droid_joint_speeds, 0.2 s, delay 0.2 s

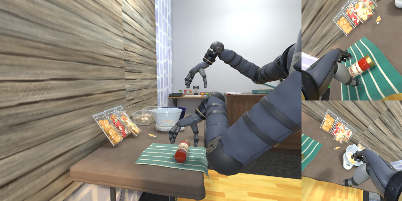R joints 52 73 -26 119 -109 89 -145, 486 -358 293, 0 0 -100, 100 0 0, 80, tips 15 -1 124, 21 95 126, 4 94 125, -12 95 122, -28 96 107. L joints 40 -1 -68 100 -6 -107 72, 476 -76 62, 10 6 -99, -98 -15 -11, 80, tips 16 1 124, 21 -94 125, 4 -94 125, -13 -95 122, -27 -92 108. Torso joints 608. Camera 256 674 337, 45 -89 -12, -90 -44 -3

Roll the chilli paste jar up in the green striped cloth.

[-0.02, 0.01, 0.00, 0.00, 0.00, -0.02, 0.00, 0.16, 0.000, 0.000, 0.000, 0.000, 0.000, 0.000, 0.000, 0.000, 0.000, 0.000, 0.000, 0.000, 0.000, 0.000, 0.000, -0.12, 0.47, -0.58, 0.59, -0.58, 0.12, 0.29, 0.17, 0.000, 0.000, 0.000, 0.000, 0.000, 0.000, 0.000, 0.000, 0.000, 0.000, 0.000, 0.000, 0.000, 0.000, 0.000, 0.003]
